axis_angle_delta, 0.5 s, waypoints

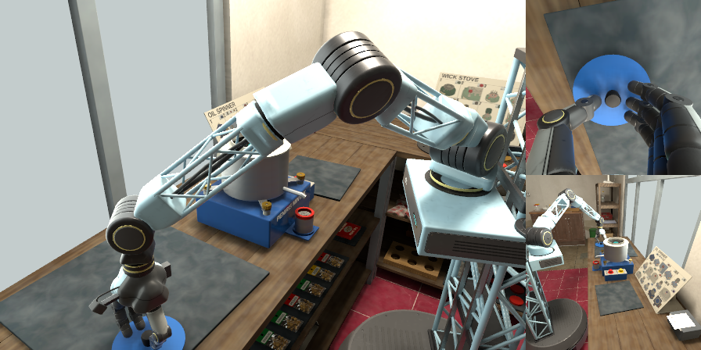R 731 456 52, 3 -1 -100, 82 -57 3, 41, tips 0 -33 176, 30 32 178, 0 32 178, -30 32 178. Base. Camera 376 1023 755, 17 -87 -46, -98 -20 1

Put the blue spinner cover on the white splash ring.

position: 0.0 0.0 -0.6; rotation: 0.23 -0.87 0.43 0.1; gripper: 2.3; thumb: 0.0 0.6 0.0; index: 0.0 -0.8 0.0; middle: 0.0 -0.7 0.0; ring: 0.0 -0.7 0.0
base: 0.0 0.0 0.0
